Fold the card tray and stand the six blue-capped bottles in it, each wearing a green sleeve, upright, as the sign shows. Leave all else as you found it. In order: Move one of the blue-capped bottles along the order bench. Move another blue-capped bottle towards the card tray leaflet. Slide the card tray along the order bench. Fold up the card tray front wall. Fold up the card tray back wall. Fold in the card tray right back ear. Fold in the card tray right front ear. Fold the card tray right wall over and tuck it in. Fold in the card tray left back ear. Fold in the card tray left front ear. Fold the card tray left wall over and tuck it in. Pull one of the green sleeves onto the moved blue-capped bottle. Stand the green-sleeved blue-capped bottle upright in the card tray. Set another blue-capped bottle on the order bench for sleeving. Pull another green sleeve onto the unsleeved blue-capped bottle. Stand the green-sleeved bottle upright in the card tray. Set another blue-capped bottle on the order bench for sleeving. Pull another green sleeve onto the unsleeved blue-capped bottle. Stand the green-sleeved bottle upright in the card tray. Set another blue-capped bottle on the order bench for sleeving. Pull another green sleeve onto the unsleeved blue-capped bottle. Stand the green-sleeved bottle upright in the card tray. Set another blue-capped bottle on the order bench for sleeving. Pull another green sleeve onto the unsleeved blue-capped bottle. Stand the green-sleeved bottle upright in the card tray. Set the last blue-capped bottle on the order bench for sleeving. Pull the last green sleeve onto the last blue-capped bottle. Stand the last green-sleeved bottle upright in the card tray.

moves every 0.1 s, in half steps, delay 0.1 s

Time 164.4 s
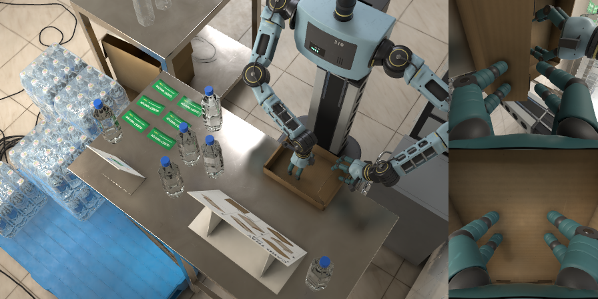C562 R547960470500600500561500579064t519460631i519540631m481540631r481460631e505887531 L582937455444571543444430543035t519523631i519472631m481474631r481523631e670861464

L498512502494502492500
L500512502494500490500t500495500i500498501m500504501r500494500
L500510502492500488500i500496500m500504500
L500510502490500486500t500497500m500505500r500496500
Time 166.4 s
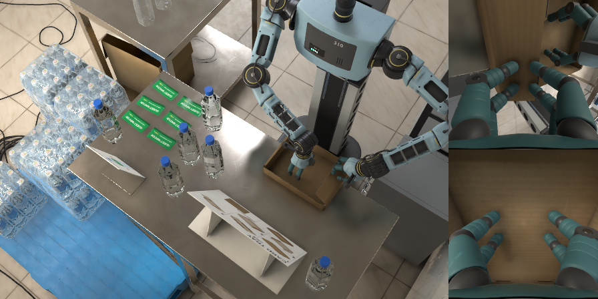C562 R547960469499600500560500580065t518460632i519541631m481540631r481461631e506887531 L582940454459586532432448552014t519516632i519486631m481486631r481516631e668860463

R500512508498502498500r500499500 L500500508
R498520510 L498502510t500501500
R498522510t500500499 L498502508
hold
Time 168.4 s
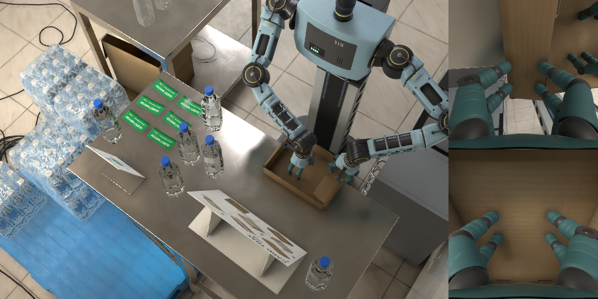C562 R547960469500600500561500580064t519460631i519540631m481542631r481460631e505888531 L583942454489599508422487561038t518529631i519475631m481474631r481526631e659862456

Rt500503501m500502500 L500508500488500484500r500506499
Rm500501500 L502506498490500486500t500507500i500495500m500495500r500507500
L502506498492500490500r500502500
Rm500499500 L504506498494500492500t501505500i500496500m500496500r500501500
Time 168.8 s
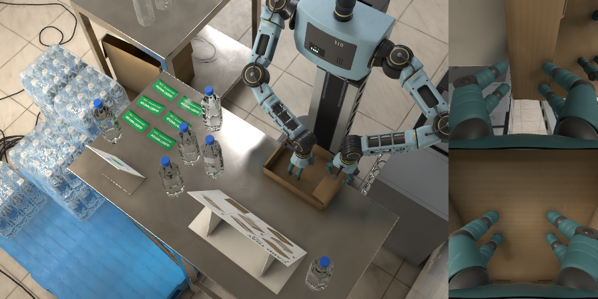C562 R547960469500600500561500579064t519460631i519540631m481543631r481460631e505888531 L583943454497600502422496562047t518534631i519471631m481470631r481532631e657863455

L502506498m500498500
Lt501501501
Rm500498500 Lt500499501
Lt500498501
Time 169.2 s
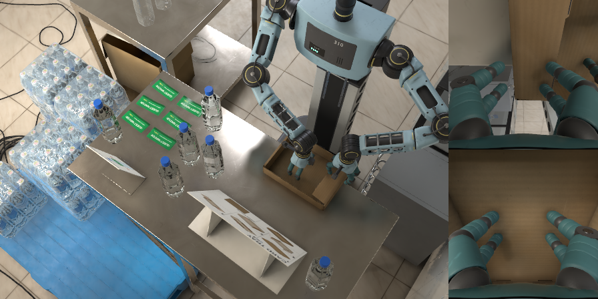C562 R547960470500600500561500579064t519460631i519539631m481542631r481460631e505888531 L584944453500600500422500562054t519538631i519467631m481468631r481533631e655863455

Lt500497500
Ri500504501m500497500 Lt500496500
Rt500504500 Lt500496500
Rm500497500 Lt500496500
Rm500497500 L500504500
Rm500497500 L502512500504498502500t500497500
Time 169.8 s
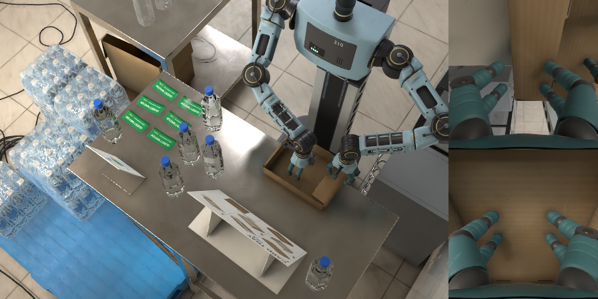C562 R547960469500600500561500579064t519460631i519540631m481541631r481460631e505888531 L584944453500600499422500562052t519535631i519467631m481468631r481533631e655864454

Rm500497500 L502522498506498506500t500497500
Ri500504501m500497500 L502530500506498506500
L500534500506498506500i500502500m500502500r500498500
L500532500t500495499i500508499m500508499r500492499
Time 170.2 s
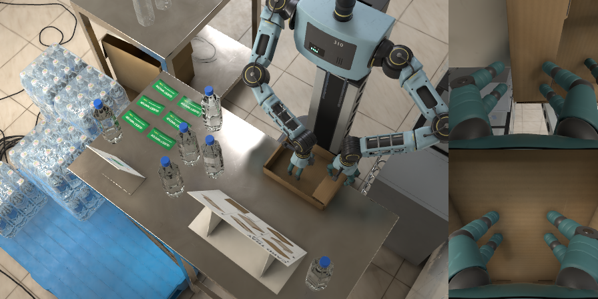C562 R547960469500600500561500579064t519460631i519540631m481540631r481460631e505888531 L584946453498600502421497561050t519533631i519467631m481467631r481533631e656864455

L498530502t500491498i500514497m500515497r500486498
L500528500498500498500t500485497i500522495m500522494r500478495
L500526500496500496500t500484496i500523493m500523492r500476493
Rm500499500 L498526502496500496500t500492498i500514496m500515496r500485496
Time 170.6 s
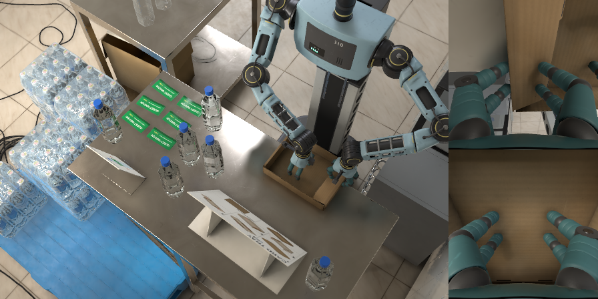C562 R547960469500600500561500579064t519460631i519540631m481539631r481460631e505888531 L584951453496600503421495561032t519525630i519477629m481477630r481524630e656865455

Ri500505501 L496528504496500496500t500499500i500505499m500506499r500496499
L494528506496500494500t500504502i500498501m500499501r500503501
L496528506i500497501m500498501r500506502
L498526502t500503501m500499500
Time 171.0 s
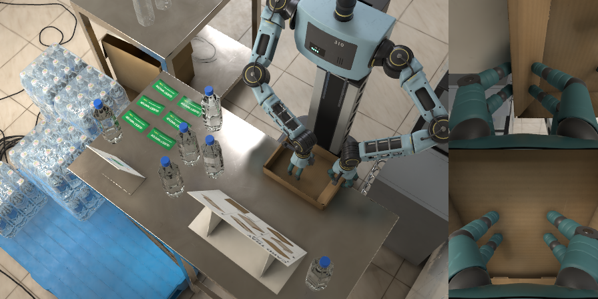C562 R547960469500600500561500579064t519460631i519540631m481539631r481460631e505888531 L584954453499600501421499561025t519520629i519478629m481478629r481518628e653867454

Rm500500501 L500522500t500500501i500502501m500502501r500500502
L504518498t500493499i500512498m500512498r500488498
L506516496t500484495i500524491m500524491r500475490
Lt500476489i500536480m500536480r500464479
